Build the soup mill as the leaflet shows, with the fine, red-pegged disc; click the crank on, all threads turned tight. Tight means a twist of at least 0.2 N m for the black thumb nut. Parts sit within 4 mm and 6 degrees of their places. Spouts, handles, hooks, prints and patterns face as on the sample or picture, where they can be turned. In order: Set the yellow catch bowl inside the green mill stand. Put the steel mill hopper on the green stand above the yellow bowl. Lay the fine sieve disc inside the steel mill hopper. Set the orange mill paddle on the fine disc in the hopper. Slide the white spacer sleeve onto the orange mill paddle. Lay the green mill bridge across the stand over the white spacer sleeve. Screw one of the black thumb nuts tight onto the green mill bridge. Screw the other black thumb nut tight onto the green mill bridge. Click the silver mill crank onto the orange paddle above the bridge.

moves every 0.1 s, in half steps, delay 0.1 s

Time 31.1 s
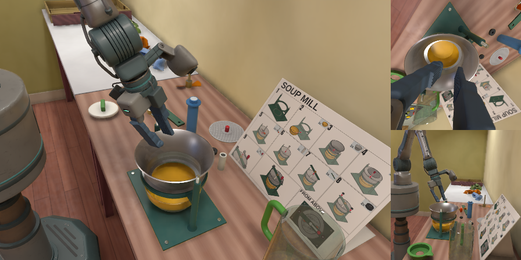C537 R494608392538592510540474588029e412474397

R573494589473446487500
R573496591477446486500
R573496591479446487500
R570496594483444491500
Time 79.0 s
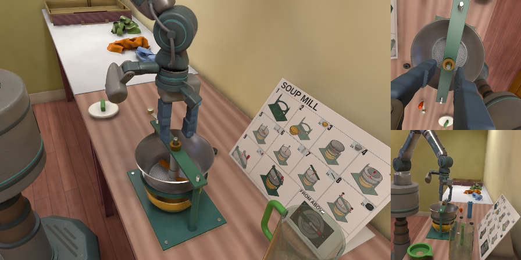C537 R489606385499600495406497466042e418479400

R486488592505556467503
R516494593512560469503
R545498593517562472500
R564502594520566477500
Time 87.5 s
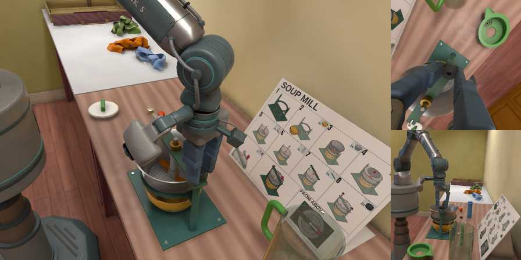C537 R507610353500600500436500423028e431496381

R501508496500472500500
R499502498500482500500
hold
R498498501
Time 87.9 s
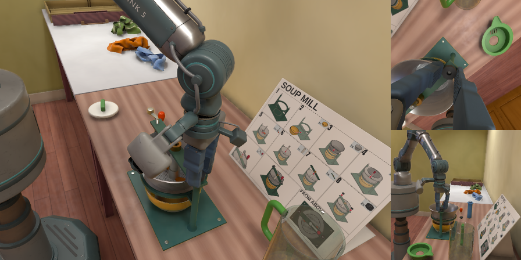C537 R507612353499600500449500414028e432497381

hold
R498498501499508498500
R493498504499548498500
R490498507499590498500
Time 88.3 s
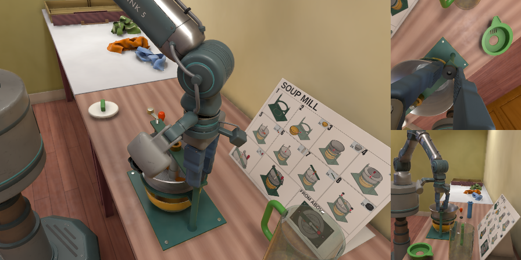C537 R507612353500600500439499421028e431497381

R491498511500614500500
R491498513502618499500
R496498514502618499500
R498498513502618499500
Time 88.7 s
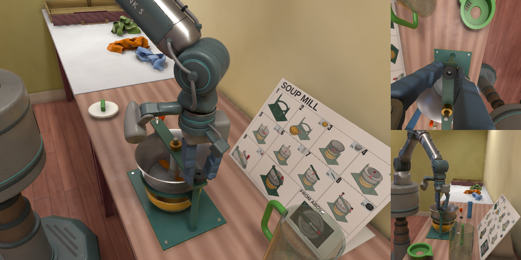C537 R506612355499600499400499492028e431496383

R500498513501618498500
R503498511501618498500
R505498511501618498500
R507498508501618498500
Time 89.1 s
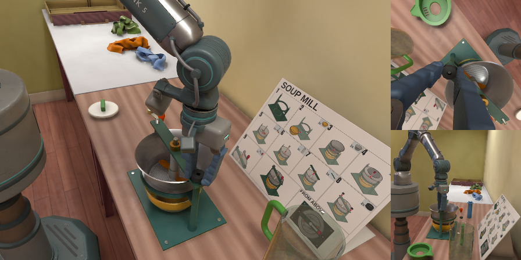C537 R507612358499600500428500569028e432496384

R508498506499618498500
R509498503499618498500
R511498501499618498500
R510498497499618498500
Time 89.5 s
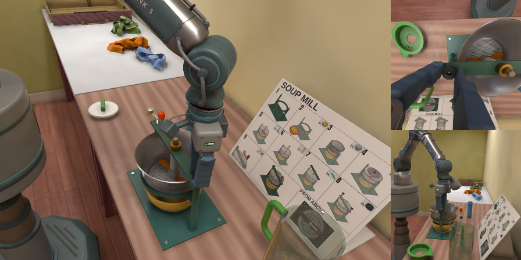C537 R510612359499600500504500600028e433498384

R509498495499618498500
R508498493499618498500
R505498490498618499500
R503498489498618501500
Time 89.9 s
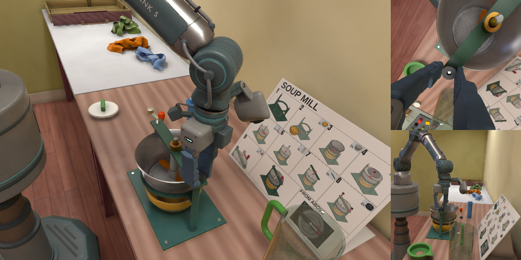C537 R512612358500600500577500563028e434499383

R500498487500618500500
R498498486500618500500
R496498487498618501500
R492498488498616501500
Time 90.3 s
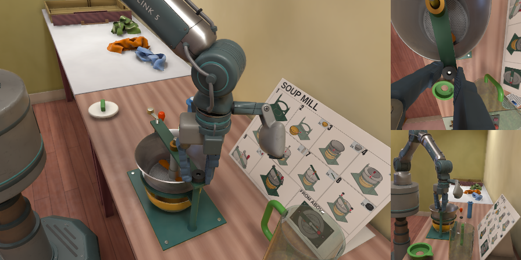C537 R513612355500600500599500484028e434500382

R490498488500616500500
R489498491500618500500
R485498492501618502500
R484498494501618502500
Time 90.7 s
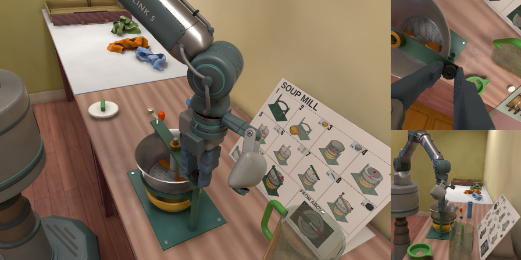C537 R511612352500600500554500416028e433500381

R482498497500618500500
R484498501500610500500
R490498501501572502500
hold
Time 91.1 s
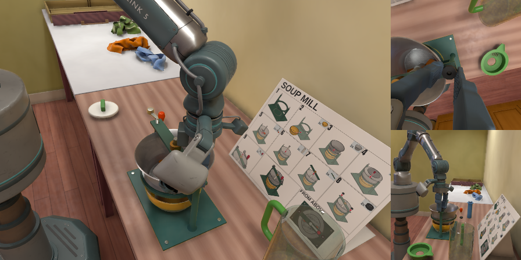C537 R509612352500600499485499401028e432498381

hold
R498498501
R498498501502500499511
hold
hold
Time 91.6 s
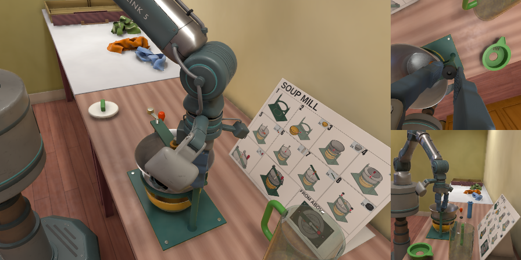C537 R509612352500600500482500402039e432498381

R498498501500498500500
hold
R497498497494500500500
R498498494488492502500
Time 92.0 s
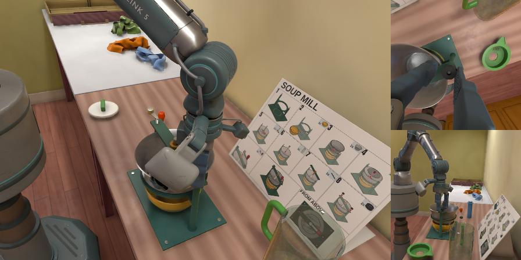C537 R509612352500600498483498402039e432498381

R505498494490450501500
R512496498496406499500
R513496502500384500500
R514496506500380500500
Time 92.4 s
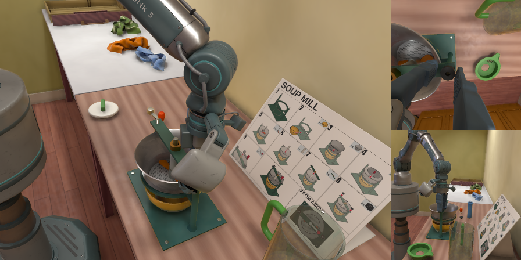C537 R511612351501600494536494407039e433498382

R514498511499378498500
R510498514501378498500
R505496517502378499500
R501496516500378500500
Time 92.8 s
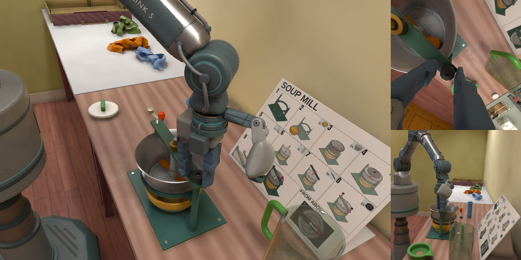C537 R514612354505600498595495468039e433499382

R498498520499378498500
R493498519501380498500
R490496516502380499500
R488496514500378500500
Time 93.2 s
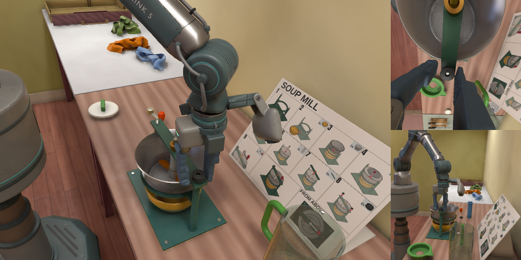C537 R513612358505600503586494551039e433498382

R485496513500378500500
R482496510502378499500
R478496504502378499500
R477498501500378500500
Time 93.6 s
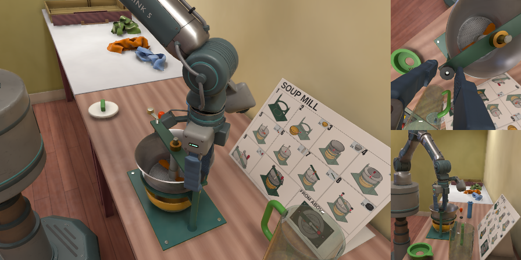C537 R510612360501600506515494599039e433498382

R479498498500380500500
R480498496500380500500
R481496491500380500500
R483496486498378501500
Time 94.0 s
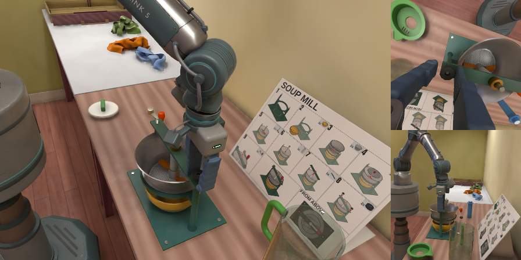C537 R506612359497600505435494576039e432497382

R487496483498378501500
R491498484501378502500
R495498483501378502500
R499498482500380500500
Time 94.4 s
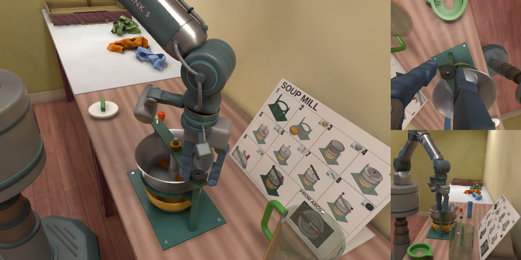C537 R505612356494600501400494498039e433498382

R502496480498380499500
R504496484498386499461
R504498493500426500500
R504500501500472500500
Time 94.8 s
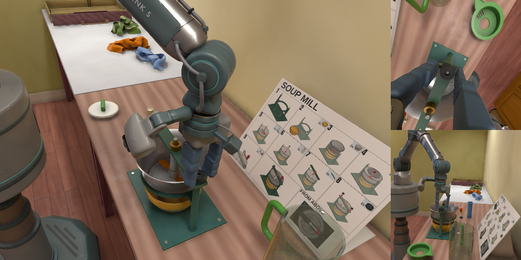C537 R507612353496600496428494431028e433498382

hold
hold
hold
R493498504500548500500
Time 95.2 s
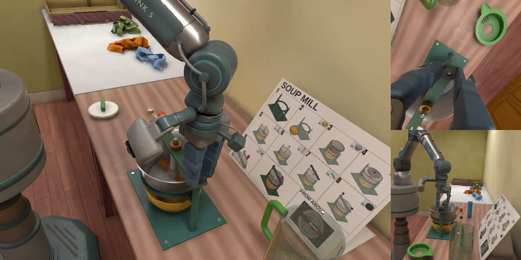C537 R507612353495600496429494430027e433498382

R491498511500596500500
R491498513500620500500
R494498514500620500500
R496498516500620500500
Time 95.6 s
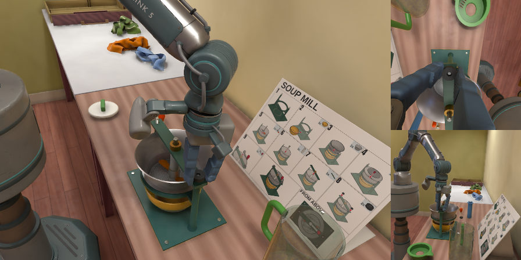C537 R506612355493600499400493498027e433498382

R500498515502620499500
R504498513502620499500
R506498513502620499500
R509498510500620500500
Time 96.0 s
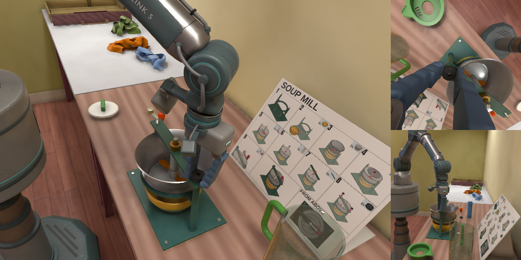C537 R507612358495600504434494575027e433499382

R511498507500620500500
R511498503499620498500
R511498501499620498500
R511498497499620498500
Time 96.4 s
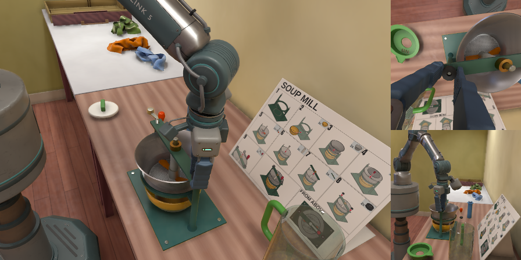C537 R510612359500600506514494599027e433499382

R511498495499620498500
R508498491499620498500
R507498489500620500500
R505498488500620500500
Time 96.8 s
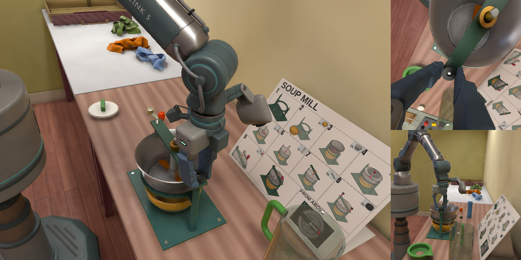C537 R512612357505600504584494554027e433498382

R502498487500620500500
R498498486498620501500
R495496485498620501500
R492496486500620500500
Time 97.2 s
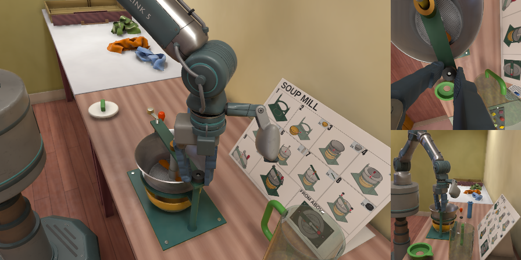C537 R513612355506600499596494472027e433498382

R490496486500620500500
R486496489500620500500
R485496492500620500500
R484496494501620502500
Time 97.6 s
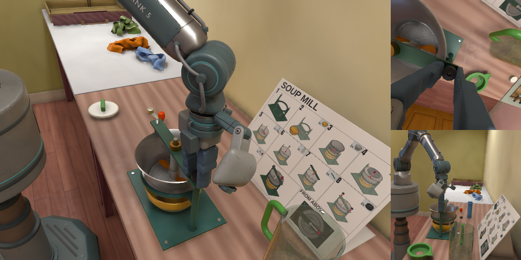C537 R511612352503600495541494409027e433498382

R482496497501612502500
R487496500500572500500
R494496500500530500500
hold
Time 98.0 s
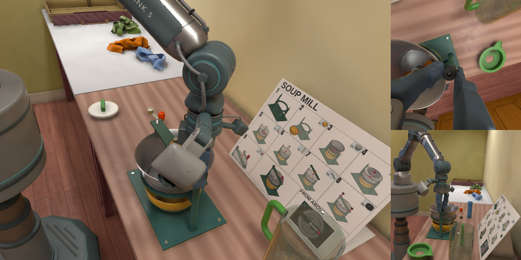C537 R509613352499600494489494401027e433498382

hold
R498496499500500500512
hold
hold
hold
